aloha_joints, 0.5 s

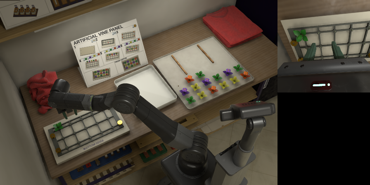R joints -43 53 45 0 82 50, 590 409 127, 0 0 -100, -11 -99 0, 44. Torso joints 411. Base. Camera -439 561 1520, 53 -30 -79, -55 -84 -5
[-0.755, 0.925, 0.781, -0.001, 1.431, 0.865, 0.40, 0.411, 0.000, 0.000, 0.000]

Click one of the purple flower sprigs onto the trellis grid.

[-0.634, 0.714, 1.195, -0.002, 1.232, 0.745, 0.40, 0.411, 0.000, 0.000, 0.000]
